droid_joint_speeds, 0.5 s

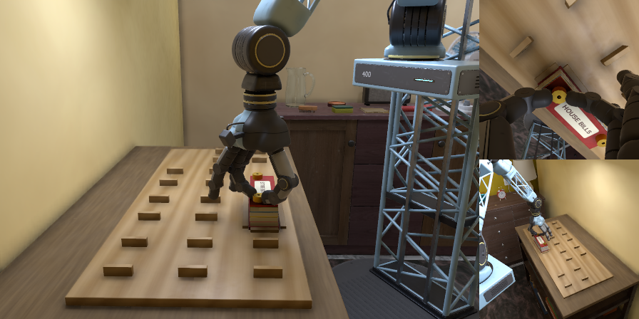R joints -38 49 -23 104 31 34 63, 674 232 72, -1 0 -100, 38 -92 0, 17, tips 0 -21 158, 30 95 176, 0 19 160, -30 95 176. Torso joints 574. Base. Camera 1015 879 367, -40 -87 -28, -91 42 0

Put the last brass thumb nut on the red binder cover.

[-0.05, 0.01, -0.06, 0.00, 0.07, 0.02, 0.23, 0.85, 0.000, -0.010, 0.000, 0.000, 0.000, 0.000, 0.000, 0.013, 0.002, 0.000, 0.000, 0.000, 0.000, 0.000, 0.000, 0.000]
